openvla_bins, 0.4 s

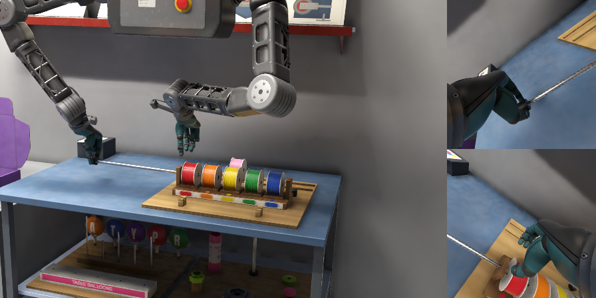R -126 2 1726, -3 97 23, 30 -21 93, 50, tips 15 14 124, 24 79 125, 6 80 125, -10 40 66. L -451 35 1820, -3 97 23, -29 21 -93, 10, tips 16 -28 124, 16 -62 125, 7 -45 63, -10 -43 55. Base. Camera 544, 3 -97 -23

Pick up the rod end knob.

195 131 131 128 128 128 134 128 128 128 128 128 128 128 128 128 128 128 128 160 132 118 128 128 128 0 128 128 128 128 128 128 128 128 128 128 128 128 128 128 128
